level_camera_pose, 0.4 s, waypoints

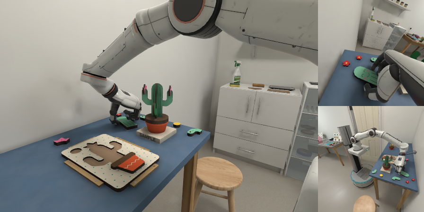R -155 305 768, -12 96 26, 83 -4 55, 38, tips 22 26 167, 22 107 168, 9 62 106, -14 57 94, -30 55 85. Base. Camera 319, 0 28 96, 100 -2 0
R461576442488596526583496555038t500500500i500500500m500500500r500500500l500500500 B500500500

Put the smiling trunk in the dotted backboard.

R462578442488596526583496555026t502508488i502492489
